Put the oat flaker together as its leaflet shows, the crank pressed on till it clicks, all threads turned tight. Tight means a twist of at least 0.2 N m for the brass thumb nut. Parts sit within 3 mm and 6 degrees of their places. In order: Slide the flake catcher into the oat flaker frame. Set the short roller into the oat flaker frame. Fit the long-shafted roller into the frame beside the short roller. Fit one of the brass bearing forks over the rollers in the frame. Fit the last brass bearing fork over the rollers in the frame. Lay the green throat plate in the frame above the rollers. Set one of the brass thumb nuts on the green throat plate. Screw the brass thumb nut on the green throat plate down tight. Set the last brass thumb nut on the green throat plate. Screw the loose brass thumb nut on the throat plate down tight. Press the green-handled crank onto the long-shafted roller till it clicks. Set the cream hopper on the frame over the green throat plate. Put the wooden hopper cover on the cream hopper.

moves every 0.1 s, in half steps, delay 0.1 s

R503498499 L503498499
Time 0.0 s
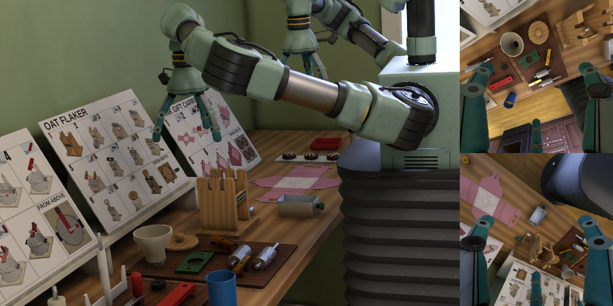C514 R540582727500600500466500406142t500418647i571541647m429541647e575543784 L471590656500600500534500594142t500582647i571459647m429459647e496546592

B499495502
B498483507
B497467513
B496454518
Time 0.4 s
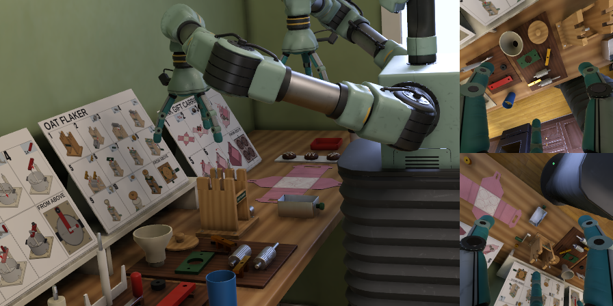C514 R540582727501600501467501406142t500418647i571541647m429541647e576543786 L472590656500600501533499595142t500582647i571459647m429459647e497546593

B495448520
B495449520
B496459516
B498475510
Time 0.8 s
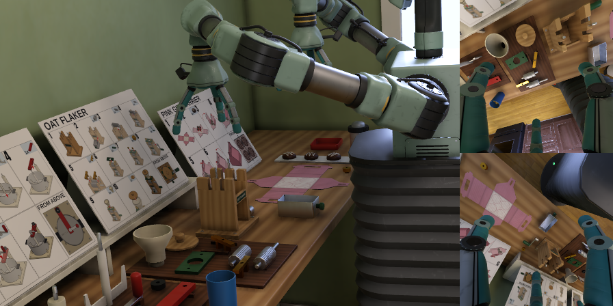C514 R547582748500600499473499404142t500418647i571541647m429541647e577543805 L483589673500600499527501596142t500582647i571459647m429459647e511546608

hold
hold
hold
hold
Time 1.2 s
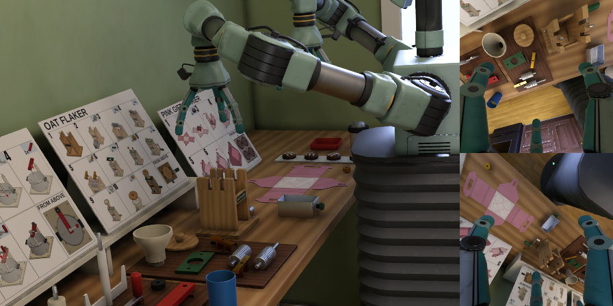C514 R545582745501600501474501404142t500418647i571541647m429541647e576543806 L481591669500600501526499596142t500582647i571459647m429459647e512547608

hold
hold
hold
hold
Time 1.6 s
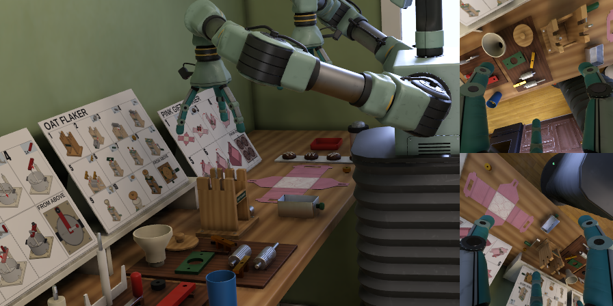C514 R547582748500600500473500404142t500418647i571541647m429541647e577543807 L483590672500600500527500596142t500582647i571459647m429459647e512546610

hold
hold
hold
hold
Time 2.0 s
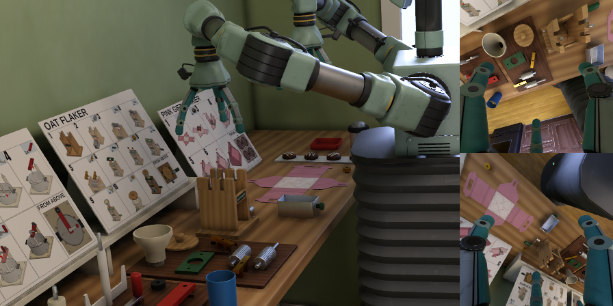C514 R546582747500600500473500404142t500418647i571541647m429541647e577543806 L482590671500600500527500596142t500582647i571459647m429459647e512546609

R504500500500488500500t500503500i497498500m503498500 L504498500500498500500t500497500i497502500m503502500
R503502499500474500500t500512500i490494500m510494500 L504498497500494500500t500488500i490506500m510506500
R501506494501452503500i490494500m510494500 L504502491501484503500t500488500i490506500m510506500
R500512491501432503500t500510499i491495499m509495499 L504504487501476503500t500490500i490505500m510505500
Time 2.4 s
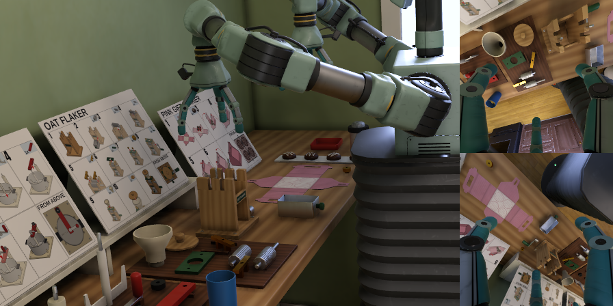C514 R546583747500600500485500401127t500428647i562536647m438536647e577543806 L482590671500600500524500597128t500572647i562464647m438464647e512547609

R500516487503416504500t500507499i491495499m509495499 L508508479501466503500t500493500i490505500m510505500
R500520487503406504500t500506500i490495500m510495500 L510510471501460503500t500495500i490506500m510506500
R501522485503402504500t500505500i490495500m510495500 L513512464503454504500t500495500i491506500m509506500
R501526485504400502500t500506500i495497500m505497500 L514516458503452504500t500494500i491506500m509506500
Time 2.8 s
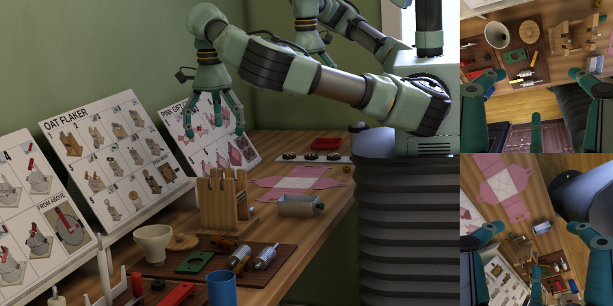C514 R546586745498600501535502406106t500436646i551530647m449530647e576544806 L483592667498600500502500600106t500564647i551470647m449470647e513549604

R500528482505400503500t500507500i496498500m504498500 L514520453505452504500t500493500i490506500m510506500
R498532481505402503500t500501501i495497500m505497500 L516524448504452502500t500492500i490506500m510506500
R499536479505402503500t500513500i477486497m523486497 L516526443504450502500t500491500i490506500m510506500
R499538479505402503500t500503500i500499500m500499500 L517528442504450502500t500491500i496502500m504502500
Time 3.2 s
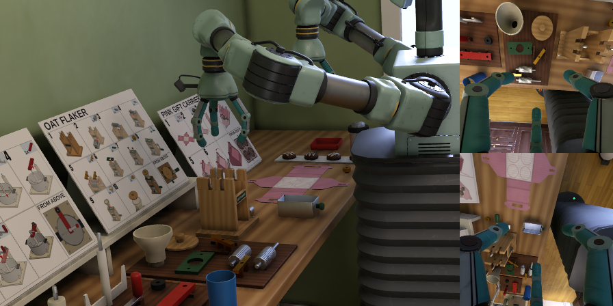C514 R545591742496600502576504435095t500441647i546527647m454527647e574544805 L485595660496600502478497598085t500556647i541476647m459476647e514553597

R498540477505400503500t500504499i500499500m500499500 L518530440503450504500t500492500i496502500m504502500
R498542477506402501500t500497500i512507501m488507501 L519532438505452503500t500491500
R498544477506402501500 L519532438505452503500t500496500i493504499m507504499
R499546475508402502500 L518534440505452503500t500484497i477513493m523513493
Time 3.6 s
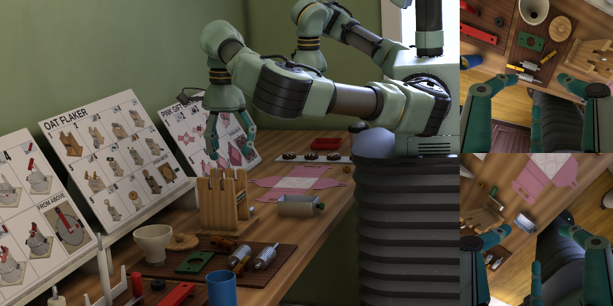C514 R544599738494600503600506493091t500445647i546526647m454526647e569547803 L488602649494600503448494585069t500545647i536480647m464480647e519560584

R497548474508402502500 L517536442504452502500t500497499i496502499m504502499
R497550474508402502500 L517536446505450503500t500499500i506497501m494497501
R498550477509404500500 L516534450505450503500i512493503m488493503
R498548477509406500500 L516534454505452503500
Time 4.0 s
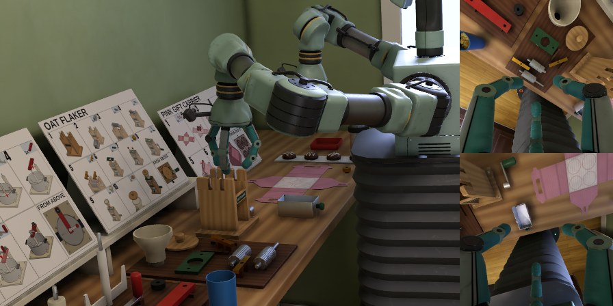C514 R543607734492600504588506548094t500445647i548527647m452527647e564550800 L490608639491600504426491567061t500541646i533481646m467481646e524567575

R497546479509410500500 L513534460505454503500
R497546479509412500500 L513534464506456501500
R499548479509412500500 L511532472504464500500
R499548479509412500500 L510528480504474500500
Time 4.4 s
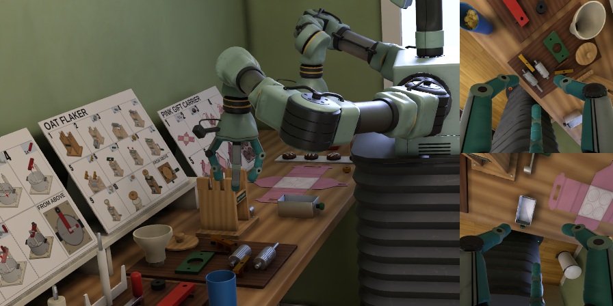C514 R542615730490599504553501585094t500445647i548527647m452527647e559552796 L492614633489599505412488546065t500541647i535480647m465480647e529572569

R499546479509412500500 L505522489502486501500
R499546479512412499500 L504514495
R498544481512412499500 L504508497
R500546482512412499500
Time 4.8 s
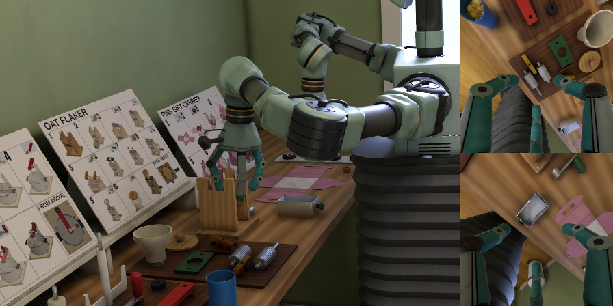C514 R542624726488599505504495600094t500445647i548527647m452527647e555553792 L493617631489599505409488540065t500541647i535480647m465480647e530574567

R499544484512414499500
R499542484512414499500
R501540485512414499500
R500540487512412499500
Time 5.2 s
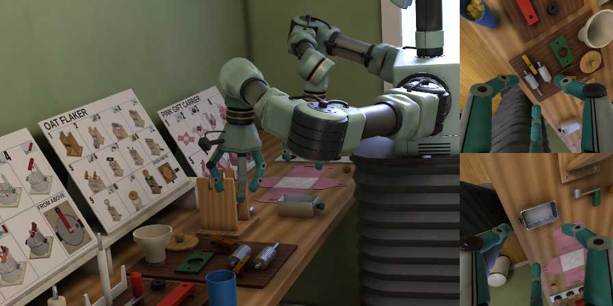C514 R541631724487599506456489589094t500445647i548527647m452527647e551554788 L493618631489599505409488540065t500541647i535480647m465480647e530574567

R500540487514412498500
R499540488514414498500
R499540488512424497500
R500542491510436498500
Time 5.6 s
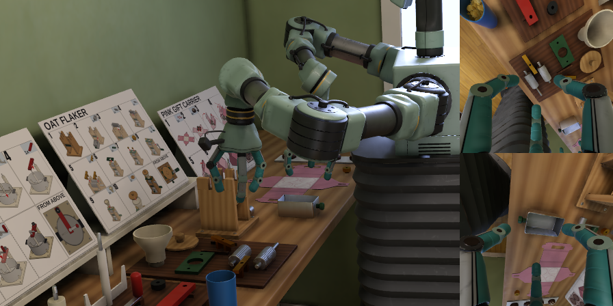C514 R541637722485599507422484561094t500445647i548527647m452527647e548555784 L493618631489599505409488540065t500541647i535480647m465480647e530574567

R501538494507456499500
R504532497504474500500
R504518497
R504508500
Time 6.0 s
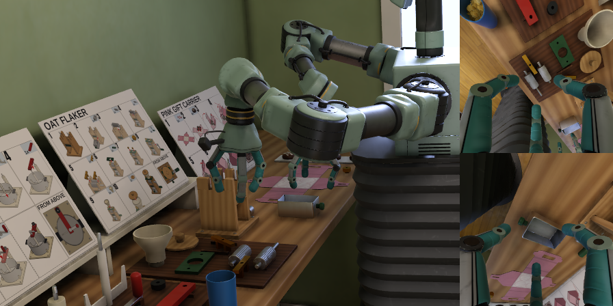C514 R540644720484598507409483538094t500445647i548527647m452527647e545557780 L493618631489599505409488540065t500541647i535480647m465480647e530574567

hold
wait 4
R504496502 L504496502
L505494503
hold
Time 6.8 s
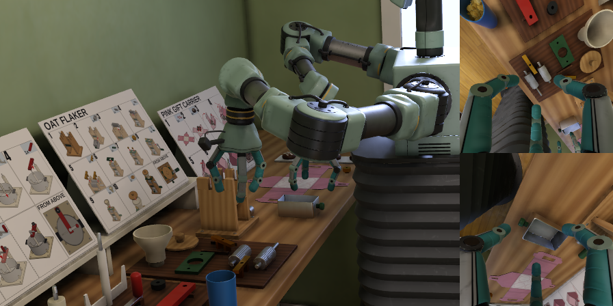C514 R540644720484598507409483538094t500445647i548527647m452527647e545557780 L493618631489599505409488540065t500541647i535480647m465480647e530574567

hold
hold
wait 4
R504504502
R504512502
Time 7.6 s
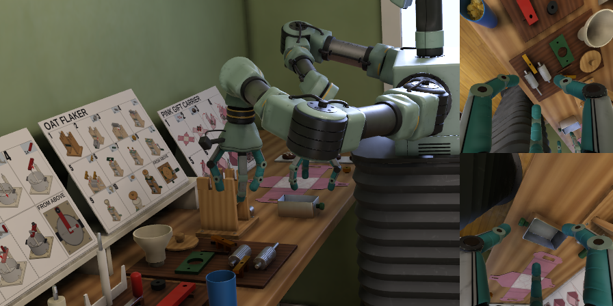C514 R540644720484598507409483538094t500445647i548527647m452527647e545557780 L493617631489599505409488540065t500541647i535480647m465480647e530574567

R504526502
R503536499t500504500i496498500m504498500
R500544500499502502500t500505500
R502548501i496498500m504498500
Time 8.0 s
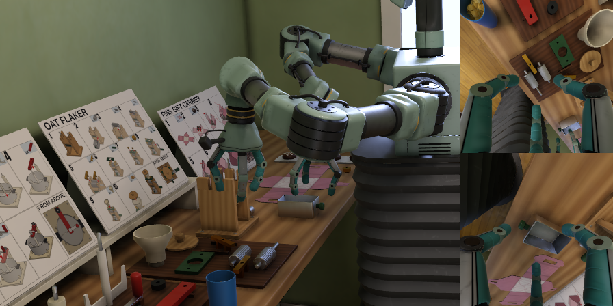C514 R541650720484598507409483538089t500448647i545526647m455526647e543562779 L493617631489599505409488540065t500541647i535480647m465480647e530574567

R502546501t500504500i496498500m504498500
R504540502500500500500i495497500m505497500
R502528501i498499500m502499500
R504516502t500504500i495497500m505497500
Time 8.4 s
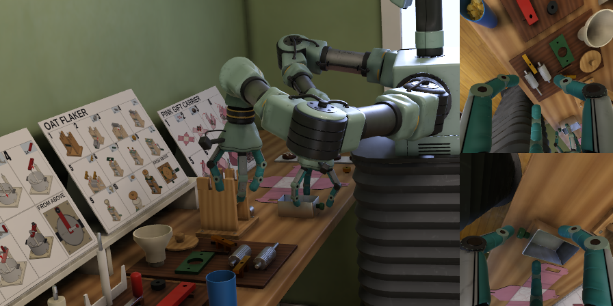C514 R540656720484598507410482539080t500451647i541524647m459524647e542566778 L493617631489599505409488540065t500541647i535480647m465480647e530574567

Rt500503500i497498500m503498500
Rt500505500i496497500m504497500
Rt500505500i496497500m504497500
R502498501t500505500i495497500m505497500
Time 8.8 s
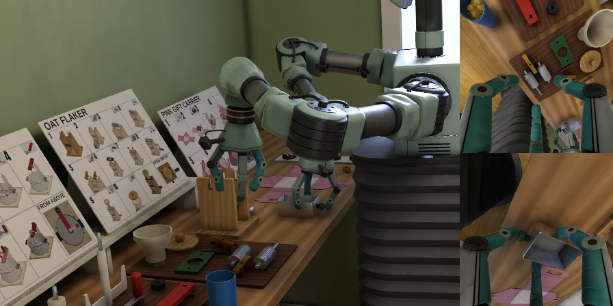C514 R541658720484598507410482539070t500457647i537521647m463521647e541568778 L493617631489599505409488540065t500541647i535480647m465480647e530574567

Rt500505500i495498500m505498500
Rt500502500i500501500m501500500
Rt500505499i494497499m506497499
Rt500509498i488493497m511494497
Rt500512497i484491495m516491495
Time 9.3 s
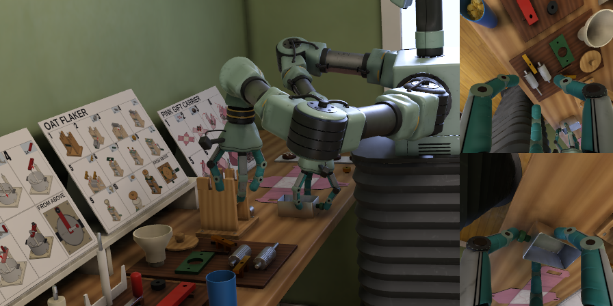C514 R540658720484598507410482539065t500460647i536520647m465520647e541568778 L493617631489599505409488540065t500541647i535480647m465480647e530574567

hold
Rt500509498i485493496m515493496
hold
Ri485494496
Rm516494496
R503494499
R503486499
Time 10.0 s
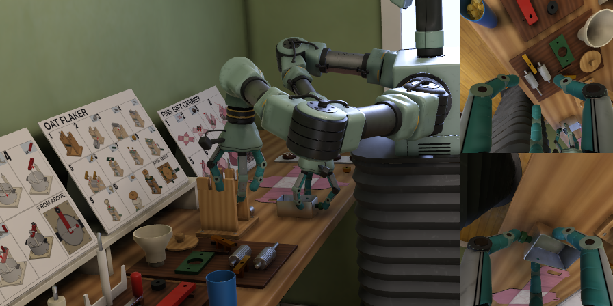C514 R540658720484598507410483539061t500462646i534518646m466518646e541568778 L493617631489599505409488540065t500541647i535480647m465480647e530574567

R496472489
R485456475
R469446449
R453446424i484495496m516495496
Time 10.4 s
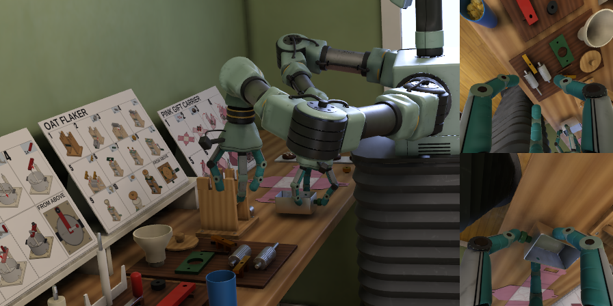C514 R538653717484598507410482539061t500462646i534518646m466518646e541564775 L493617631489599505409488540065t500541647i535480647m465480647e530574567

R440456404
R431472395
R430492401497500501500
R433510418
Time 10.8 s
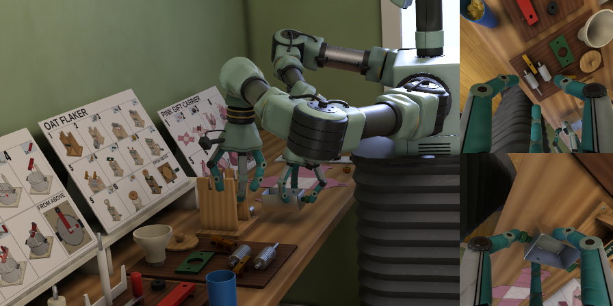C514 R527647700484598507410483539061t500463646i534519646m466519646e536561760 L493617631489599505409488540065t500541647i535480647m465480647e530574567

R447520445
R464522474i484495496m517496496
R481516493
R493508501
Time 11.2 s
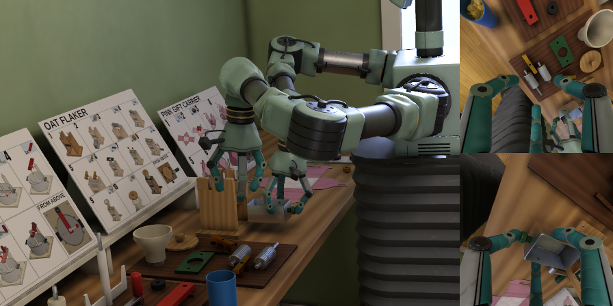C514 R519651693484599506410483539061t500463646i535519646m466519646e534565754 L493617631489599505409488540065t500541647i535480647m465480647e530574567

hold
hold
hold
Rt500507498i484496496
hold
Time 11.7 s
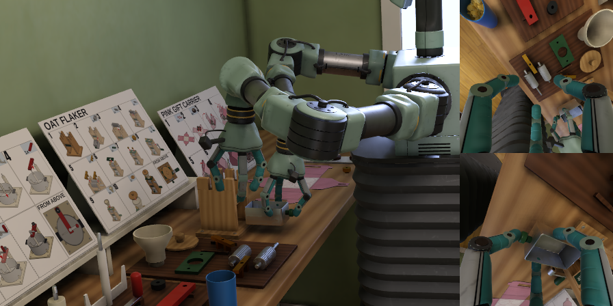C514 R519652693484599506410483539061t500463646i535519646m466520646e534566754 L493617631489599505409488540065t500541647i535480647m465480647e530574567

hold
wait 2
R496498503
R491498505500502500500
R478500509t500505499i483496496m516496496
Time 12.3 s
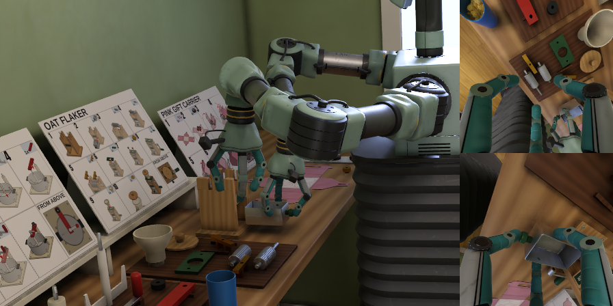C514 R519652693484599506410483539061t500464646i535520646m466520646e534566754 L493617631489599505409488540065t500541647i535480647m465480647e530574567

R469500514501502498500
R460500518
R456498521
R456500521
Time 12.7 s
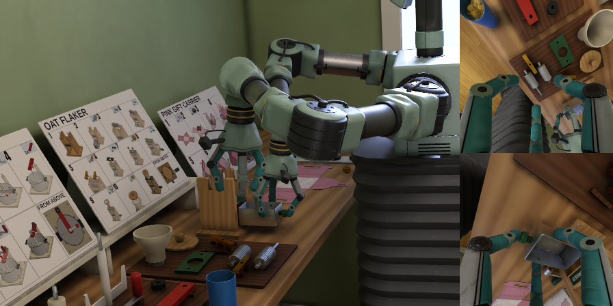C514 R513652695485599506410484540061t500463646i535520646m466520646e534566755 L493617631489599505409488540065t500541647i535480647m465480647e530574567

R458502522i483496496
R466506519
R472508515
R484508510m517496496
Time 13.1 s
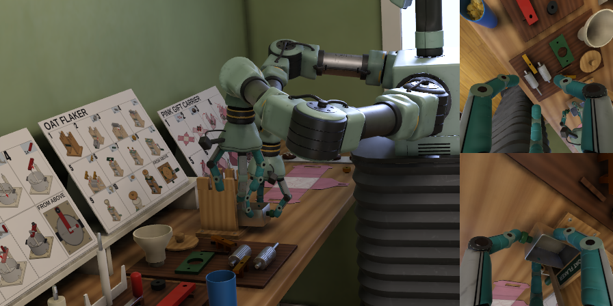C514 R506653698485599507410484540061t500464646i534520646m466520646e534567757 L493617631489599505409488540065t500541647i535480647m465480647e530574567

R490506506
hold
Rt500504499
hold
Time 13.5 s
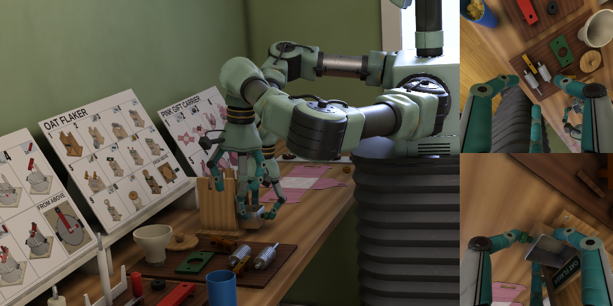C514 R504655699485599506410484540061t500464646i534520646m466520646e534568757 L493617631489599505409488540065t500541647i535480647m465480647e530574567

hold
Rt500502499i491498498m509498498
Rt500501500i499500500m501500500
Rt500499500i501501500m499501500
Rt500497500i502501500m498501500
Rt500496500i503502500m497502500
Rt500492500i505503500m495503500
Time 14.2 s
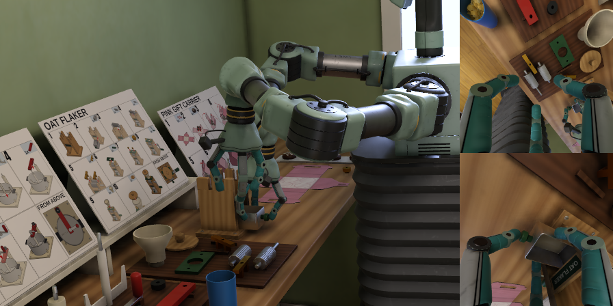C514 R504655699485599507410484540067t500460646i537522646m463521646e534568757 L493617631489599505409488540065t500541647i535480647m465480647e530574567

hold
Rt500495501i502501500
hold
R506498501
R512498497
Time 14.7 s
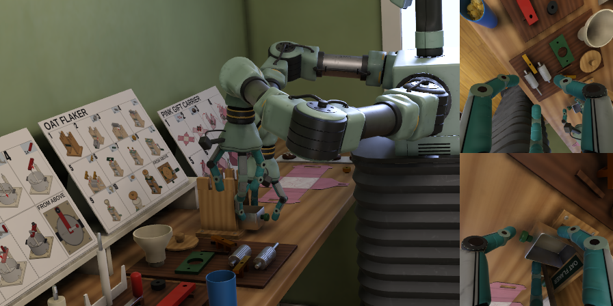C514 R504655699485599507410483540078t500454647i541524646m459524646e534568757 L493617631489599505409488540065t500541647i535480647m465480647e530574567

R523498494501500503500
R535500488502500505500
R544502483504498511500
R546506483507498517500
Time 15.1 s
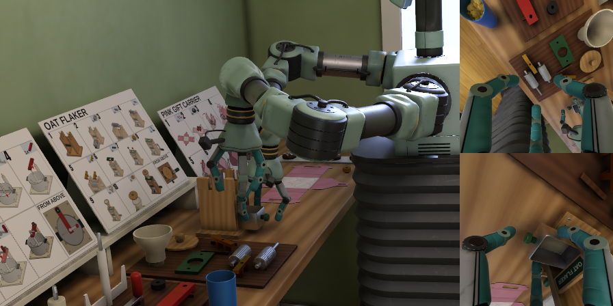C514 R506655698484598507410482540078t500454647i541524646m459524646e534568756 L493617631489599505409488540065t500541647i535480647m465480647e530574567

R540508486508500520500t500509500i493496500m507496500
R531508491509500518500t500512500i490494500m510494500
R518504495505500513500t500512500i490494500m510494500
R510502498t500513500i490494500m510494500
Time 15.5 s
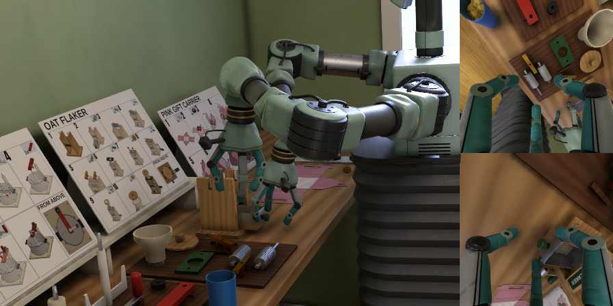C514 R513656696474596511412472539066t500460647i536521647m464521647e533566751 L493617631489599505409488540065t500541647i535480647m465480647e530574567

R504500502501500503500t500506500i490494500m510494500
Rt500506500i496498500m504498500
R501498503i496497500m504497500
Rt500504499i497498499m503498499
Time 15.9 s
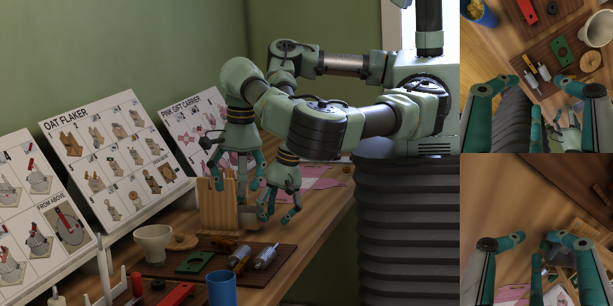C514 R513657695471595512413469538042t500471647i525514647m475515647e533566750 L493617631489599505409488540065t500541647i535480647m465480647e530574567

Rt500507497i492495497m508495497
R501496503t500502499i498499499m502499499
R496498503t500499501i500501501m500500501
R492498507
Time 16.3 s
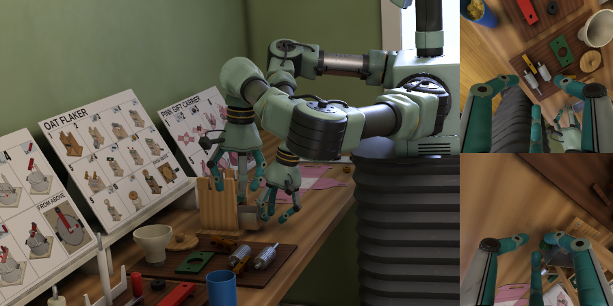C514 R513657695472595512413469538031t500477645i520511645m479512645e533566750 L493617631489599505409488540065t500541647i535480647m465480647e530574567

R484498510t500498501
R475498515i501500500
R467496517
R462496519
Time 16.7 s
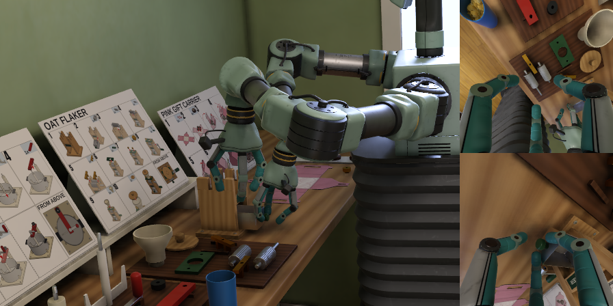C514 R511657697472595512413469538035t500474647i522513647m478513647e533566751 L493617631489599505409488540065t500541647i535480647m465480647e530574567

R462496519
R467498517
R476498513
R484498510
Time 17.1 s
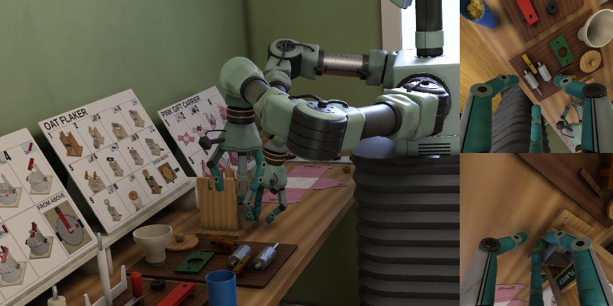C514 R504657699472595512413469538035t500474647i523513646m478513647e533567753 L493617631489599505409488540065t500541647i535480647m465480647e530574567

hold
hold
Rm500501500
hold
hold
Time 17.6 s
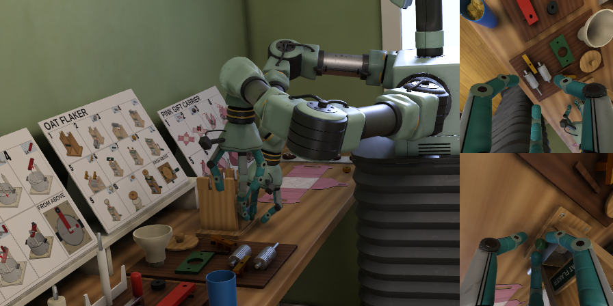C514 R502657700472595512413469538035t500474647i523512646m478512646e533567753 L493617631489599505409488540065t500541647i535480647m465480647e530574567

Ri500501501
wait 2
R504492500m500502500
R512486499500502500500 L503498504
R521466497496512503500i500502500 L505508509
R532446498492524503500t500497500i502502500m497502500 L506524514
R534422503487544505500m497501500 L510550525
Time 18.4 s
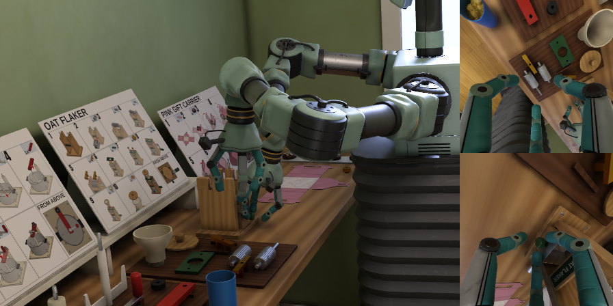C514 R504654700471595512414469541036t500474647i523514647m478514647e534564754 L493618632489599505409488540065t500541647i535480647m465480647e530575567

R531408513481560506500 L512572535
R524404525479574507500m499500500 L513590542
R518406536476580508500 L511600546
R513408542476584508500 L511602541
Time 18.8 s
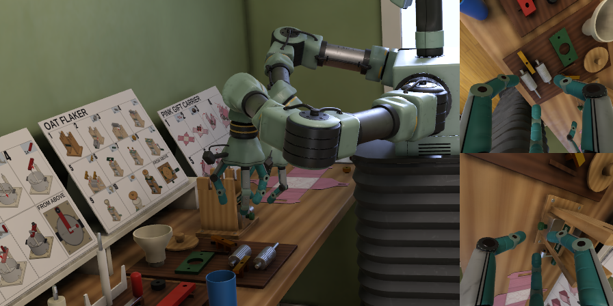C514 R508642701472595512430471566041t500471647i524515647m475515647e536558758 L494628636489599505409488540065t500541647i535480647m465480647e527579569

R512408548475584510500 L511596537
R509406555476584508500 L509578527
R506404561476584508500 L509556518
R502402568476584508500e541474567 L506532510
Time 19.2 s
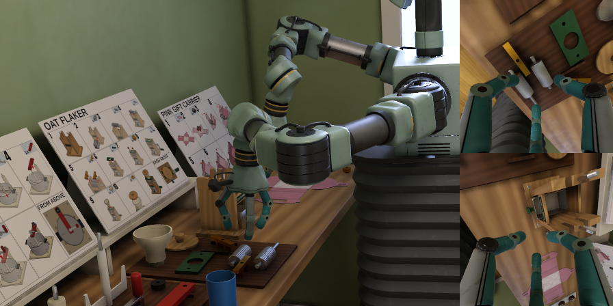C514 R509625710473596512477482596042t500471647i524515647m475515647e543550771 L495646643489599505409488540065t500541647i535480647m465480647e524589573

R503402572476584508500
R500402578476584508500
R498404581476586508500
R496404585478586509500
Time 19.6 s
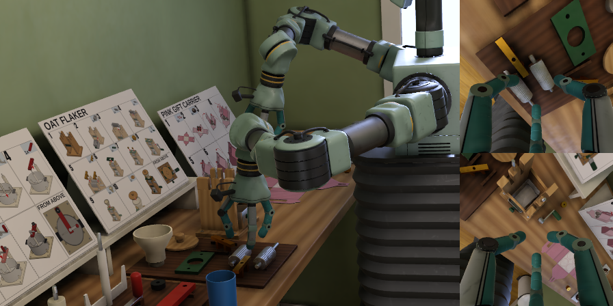C514 R509609722474596511525496597042t500471647i524515647m475515647e551545782 L496649643489599505409488540065t500541647i535480647m465480647e524590573

R495404589478586509500
R494404590478584509500
R493406592478584509500
R493410592479584507500
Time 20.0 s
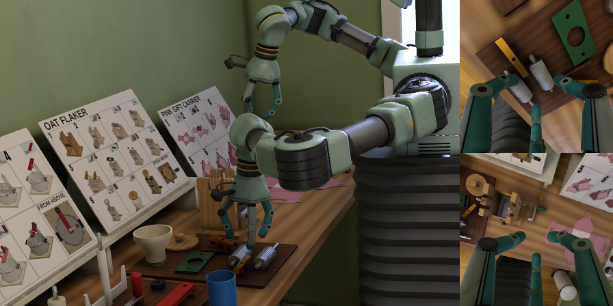C514 R508593736474596511568510573042t500471647i524515647m475515647e561540791 L496649643489599505409488540065t500541647i535480647m465480647e524590573

R492414594479584507500
R492418594479584507500
R490422593479586507500
R491424591479586507500
